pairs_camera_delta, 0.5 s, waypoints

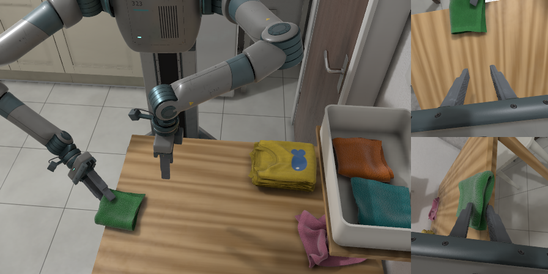R -323 209 1404, 67 74 -10, -48 53 70, 33. L -112 88 1230, -4 67 74, 9 -73 68, 49. Base. Camera 1184, -1 -68 -74

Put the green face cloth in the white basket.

R: position x=-3 y=-3 z=+1 rotation rx=-0.2 ry=+0.1 rz=+0.0 grip=-13 | L: position x=-1 y=+0 z=+0 | base forward=+0 left=+0 turn_left=+0.0
